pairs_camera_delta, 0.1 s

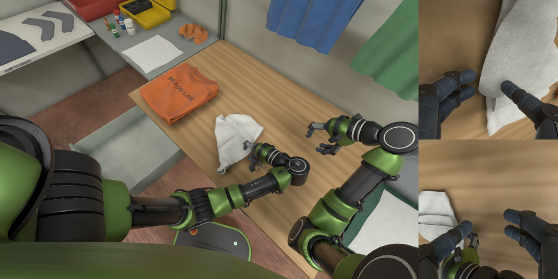R 371 5 647, -11 26 96, 66 74 -13, 39, tips 0 -29 145, 12 27 146, -12 28 147. L 172 57 802, -29 3 96, -62 -76 -16, 31, tips 0 25 146, 12 -24 147, -12 -24 147. Base. Head 15 60. Camera 1557, 0 -50 -87

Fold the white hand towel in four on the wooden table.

R: position x=+0 y=+0 z=+0 thumb thumb_x=+0 thumb_y=+0 thumb_z=+0 index index_x=+0 index_y=+0 index_z=+0 middle middle_x=+0 middle_y=+0 middle_z=+0 | L: position x=-2 y=+0 z=+4 rotation rx=+1.0 ry=-1.2 rz=+0.7 grip=-3 thumb thumb_x=+0 thumb_y=-3 thumb_z=+0 index index_x=+0 index_y=+3 index_z=+0 middle middle_x=+0 middle_y=+2 middle_z=-1 | head pan=-0.1 tilt=+0.0
